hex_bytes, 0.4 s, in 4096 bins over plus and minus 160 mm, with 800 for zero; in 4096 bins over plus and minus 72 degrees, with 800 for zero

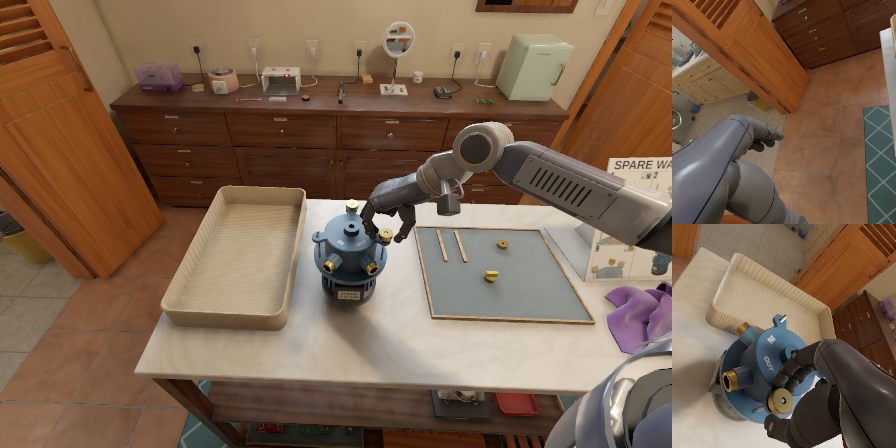R 101 435 416, 0 100 -1, -93 0 36, 32, tips 15 24 124, 24 70 125, 6 70 126, -10 40 66, -22 39 60. L -492 333 182, 0 100 0, 53 1 -85, 96, tips 15 12 123, 21 -106 124, 4 -106 125, -13 -107 122, -28 -104 102. Base. Head -12 45. Camera 641, 0 70 71, 100 -1 0

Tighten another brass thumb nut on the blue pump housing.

7FD7FA8058057FE31AAB28008008008008008008008008008008008008008008008047F48048008008000008008008008008008008008008008008008008008008008007FE7FF800800
